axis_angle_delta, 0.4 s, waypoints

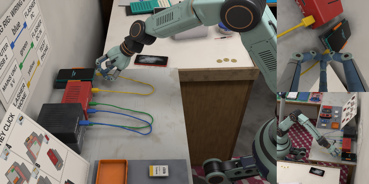R 614 -279 835, 66 -11 -74, 29 -88 38, 0, tips 0 -9 133, 5 3 131, -8 6 133. Camera 497 613 1535, -1 -74 -67, -100 7 -5

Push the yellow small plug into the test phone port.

position: 0.8 -0.1 0.0; rotation: 0.17 0.00 -0.99 0.9; gripper: 0.0; thumb: 0.0 1.0 -0.7; index: -0.9 -0.6 -0.8; middle: 1.2 -0.8 -1.0
